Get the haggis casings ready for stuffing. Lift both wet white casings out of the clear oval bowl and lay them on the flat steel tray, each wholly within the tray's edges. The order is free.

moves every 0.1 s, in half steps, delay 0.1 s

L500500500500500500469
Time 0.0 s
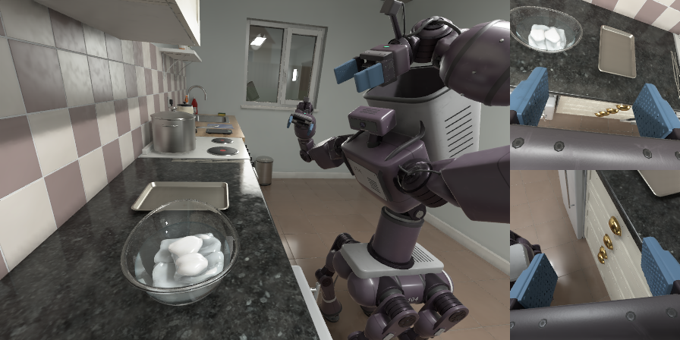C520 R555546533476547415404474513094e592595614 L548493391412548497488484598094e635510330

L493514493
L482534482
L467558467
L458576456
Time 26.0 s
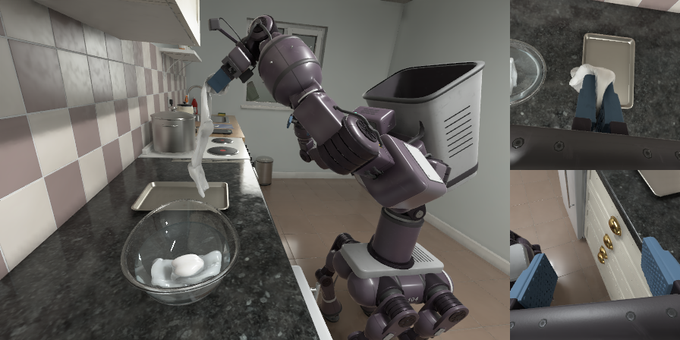C520 R554546533475547415404474513094e592595614 L468504418430571495493500600005e548526370

L442524582500504500500
L445522574500506500500
L450520567
L453522557500502500500
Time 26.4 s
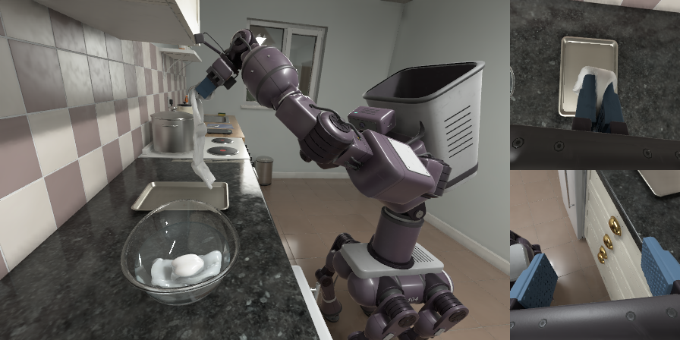C520 R554546533475547415404474513094e592595614 L455509436431572498497500600005e540525390

L457524550500502500500
L460530540
L467536531
L476546520
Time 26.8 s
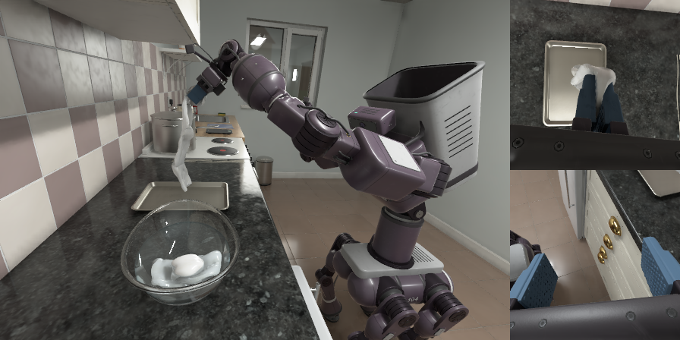C520 R554546533475547415404474513094e592595614 L448514444431572498498500600005e539526399

L485556513
L493568507
L498576502
L502584498502500498500
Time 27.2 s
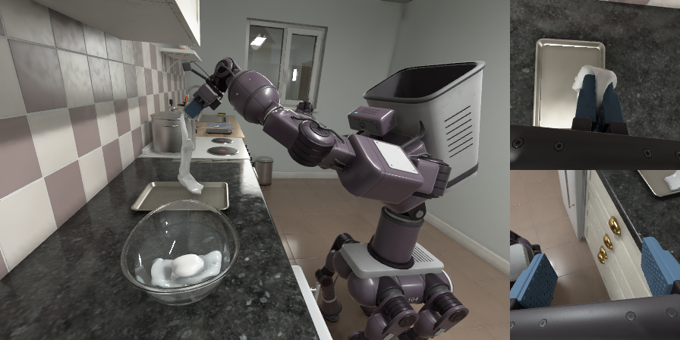C520 R554546533476547415404474513094e592595614 L445527447431572498498500600005e537532400

L504588496
L506592495500500496500
L506596497
L506596495500500496500
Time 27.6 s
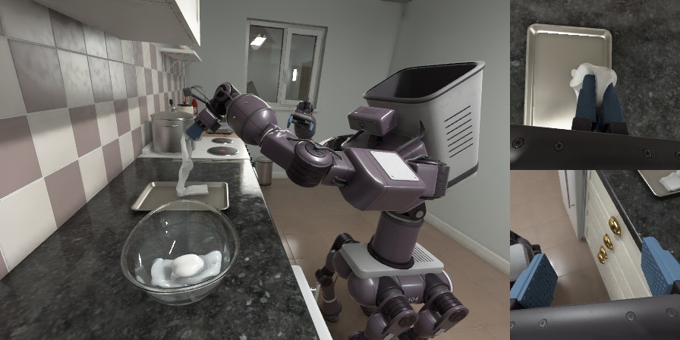C520 R554546533476547415404474513094e592595614 L446548447432574498498500600005e535547392

L504598496
L504594498502500496500
L504592500
L502584498500500496500
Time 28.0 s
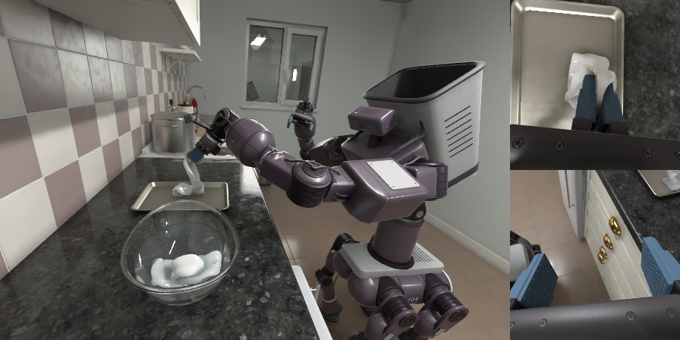C520 R554546533476547415404474513094e592595614 L447566446434575499498500600005e536556389

L502578498
L502568500
L500560500500500498500
L500548502
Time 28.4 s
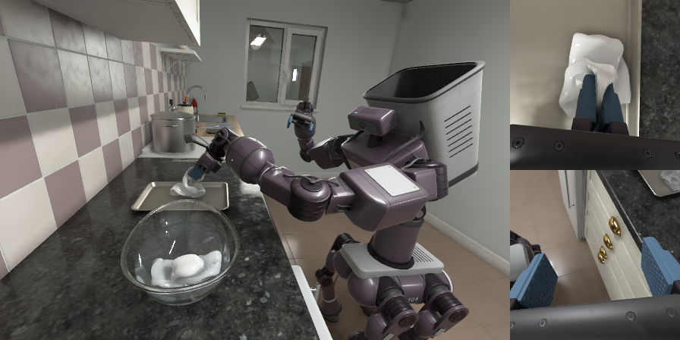C520 R554546533476547415404474513094e592595614 L447582446435576498498500600005e537565387

L500536502
L500518500
hold
L500500500
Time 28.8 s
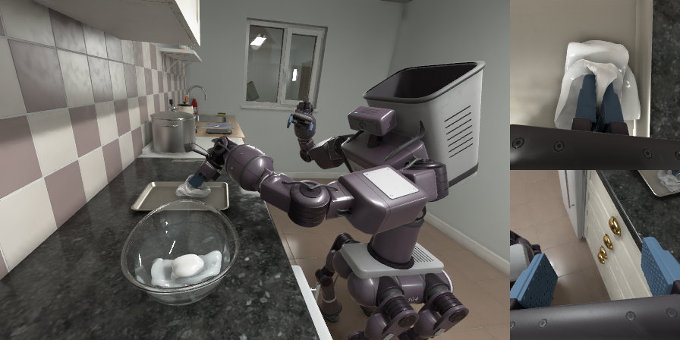C520 R554546533476547415404474513094e592595614 L447588446436576499498500600005e537569387

hold
hold
hold
hold
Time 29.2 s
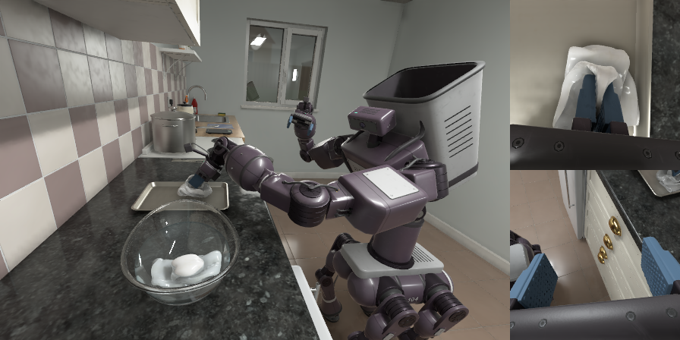C520 R554546533476547415404474513094e592596614 L447588446436577498498500600005e537569387

hold
L500500500500500500540
L500500500500500500540
L500500500500500500540
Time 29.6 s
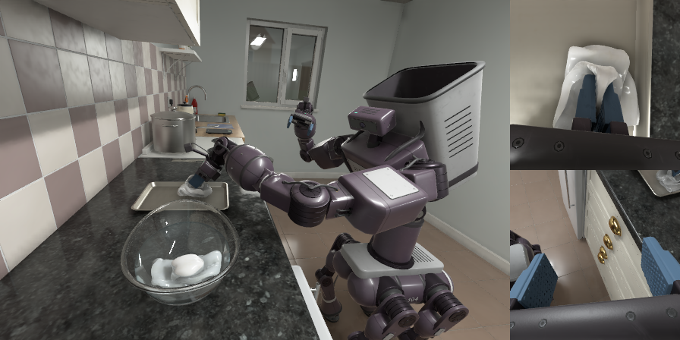C520 R554546533476547415404474513094e592595614 L447588446436577498498500600006e537569387

L500500500500500500540
L500500500500500500540
L500500500500500500534
hold
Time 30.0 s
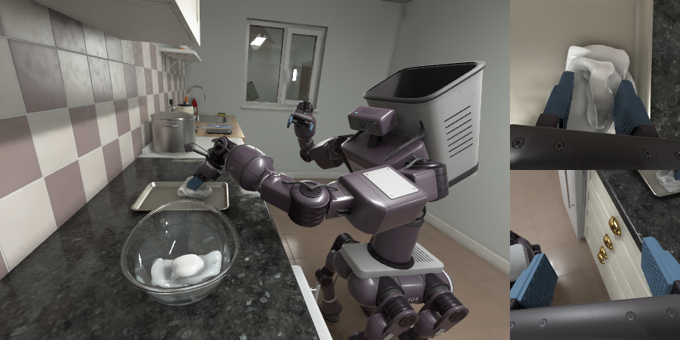C520 R554546533476547415404474513094e592595614 L447588446436577498498500600045e537569387

hold
hold
hold
L502492500
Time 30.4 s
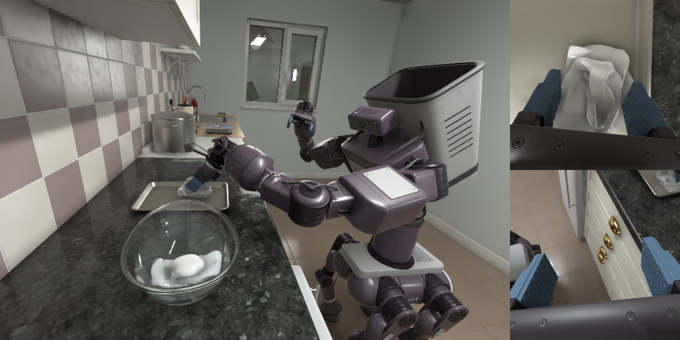C520 R554546533476547415404474513094e592595614 L447588446436577498498500600069e537569387

L508468499
L512444499
L518426494
L520424482500498500500
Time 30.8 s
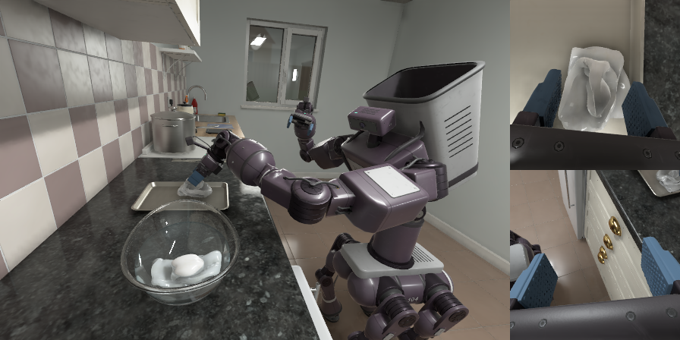C520 R555546533475547415404474513094e592595614 L449578445436576499498500600069e537564385

L522428456500496500500
L524436431500494500500
L524446413500492500500
L523452405500490500500
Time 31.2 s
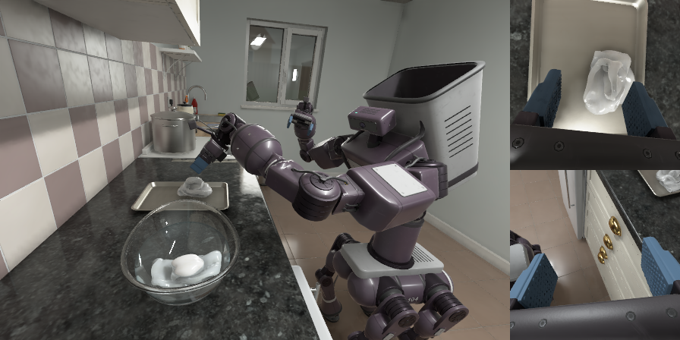C520 R555546533476547415404474513094e592596614 L453566435435576496495500600069e539560379

L523456401500488502500
L524460399500490502500
L526468397500490500500
L526476395500488498500
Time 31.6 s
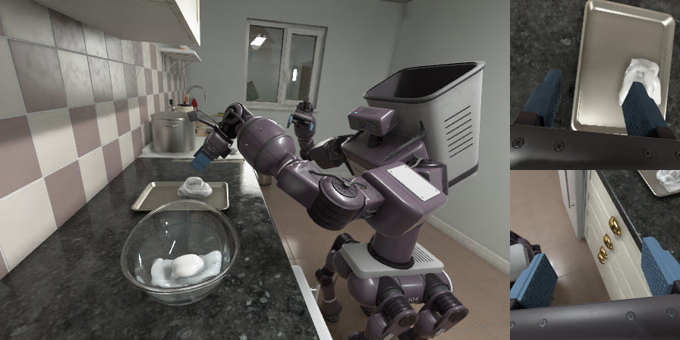C520 R555546533476547415404474513094e592596614 L459556412435576491486500599069e547556362

L526486393500488498500
L526496393500488498500
L526506393500490498500e552496437
L526514395500490498500
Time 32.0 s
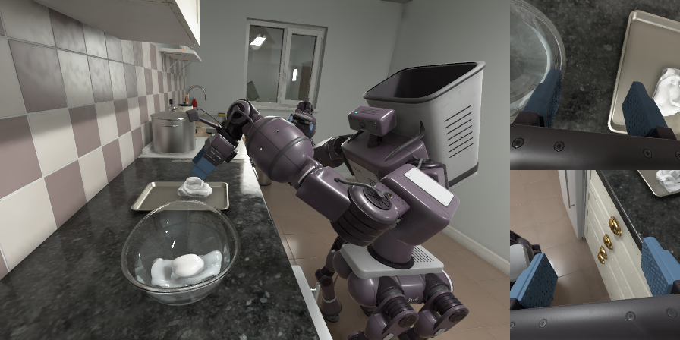C520 R554546533476547415404474513094e592596614 L464555390437577486478500598069e557555348

L526518393500488498500
L526520395502488498500
L526520395502488498500
L526520395500490498500
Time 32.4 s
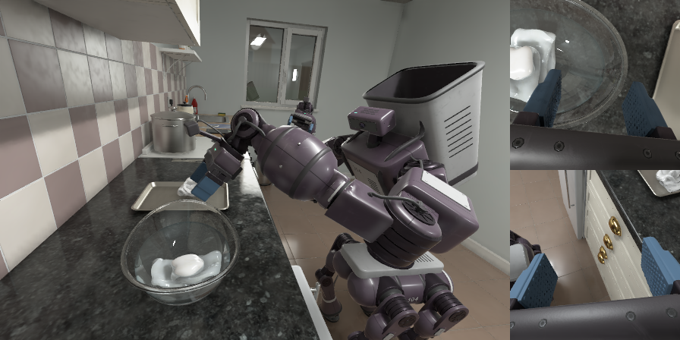C520 R554546533476547415404474513094e592596614 L469558370439577482471499596069e565555340

L526520395500490498500
L527520401500490496500
L522518416500490496500
L516512436500492498500
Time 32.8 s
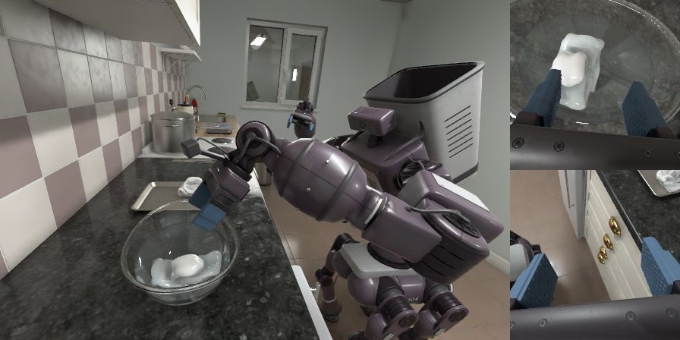C520 R555546533475547415404474513094e592596614 L475563347443579477464500593069e579555330

L509508467
L503502490
hold
hold
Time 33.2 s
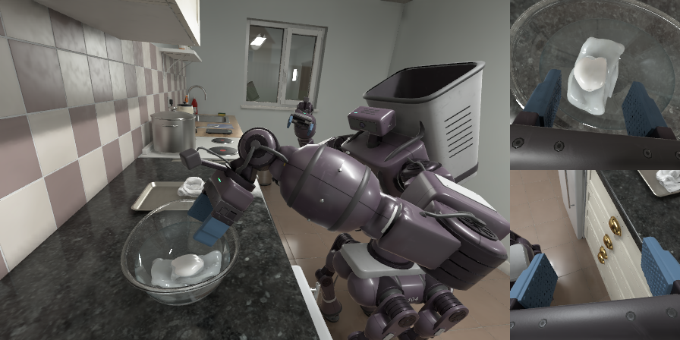C520 R554546533476547415404474513094e592595614 L476564343443579477462500593069e581555329

L490526497503502494500
L480554496507506487500
L473576495506508483500
L473576493506508483500
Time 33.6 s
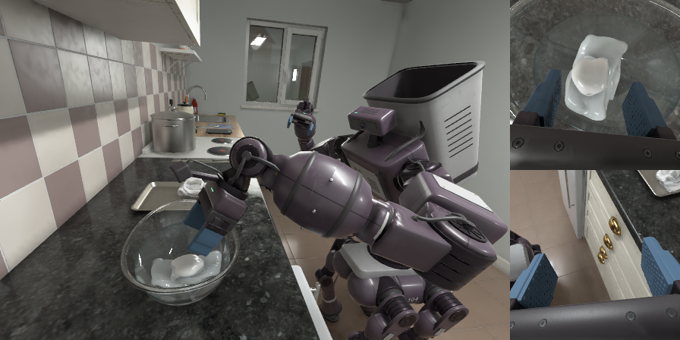C520 R554546533476547415404474513094e592596614 L473571342447583480465500593069e579557330

L479568494503506490500
L485560495502502496500e493516507
L490556497
L492546497
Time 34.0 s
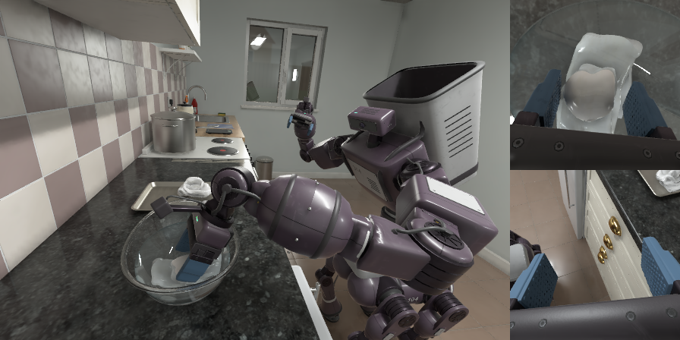C520 R555546533475547415404474513094e592595614 L469586341453586484467500595069e575563333

L494530499
hold
L500498500
hold
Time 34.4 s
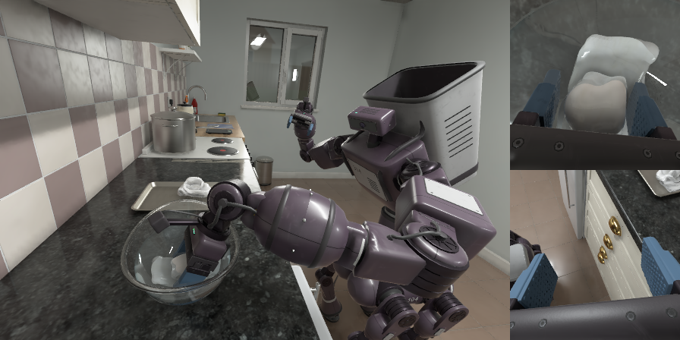C520 R554546533476547415404474513094e592595614 L468590341453586484467500595069e575565333

L500502500500500500460
L500502500500500500460
L500500500500500500460
L500498500500500500490
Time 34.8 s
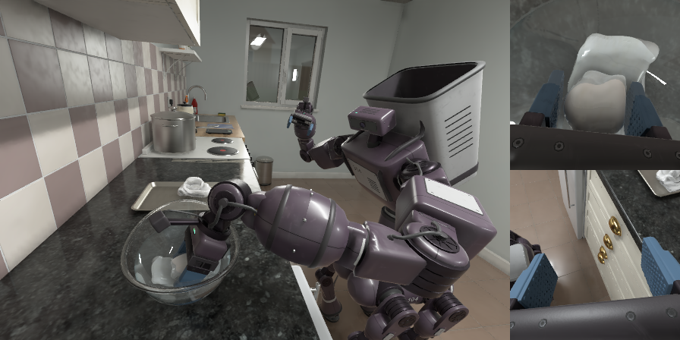C520 R555546533476547415404474513094e592595614 L469590341452586484467500595047e575564333

L500500500500500500490
L500502500500500500490
L500500500500500500490
L500500500500500500490
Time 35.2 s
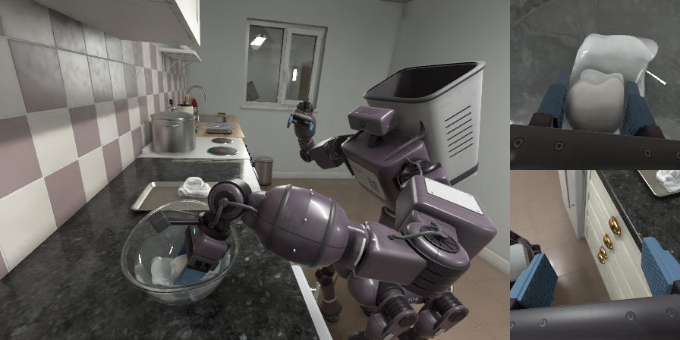C520 R554546533476547415404474513094e592595614 L469590341452586484467500595052e575564333

L500500500500500500490
L500500500500500500490
L500500500500500500490
L500500500500500500490
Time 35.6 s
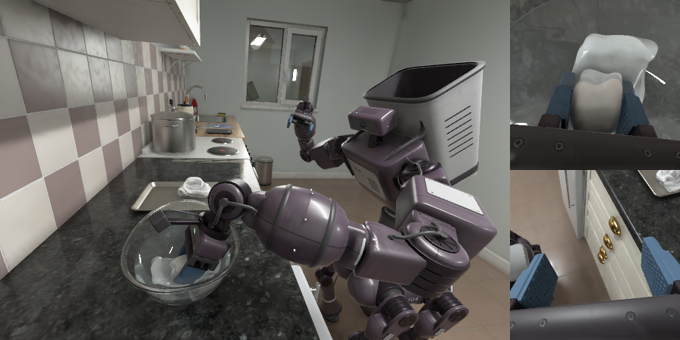C520 R554546533476547415404474513094e592595614 L469590341452586484467500595042e575564333

L500500500500500500490
L500500500500500500490
L500500500500500500490
L500500500500500500490
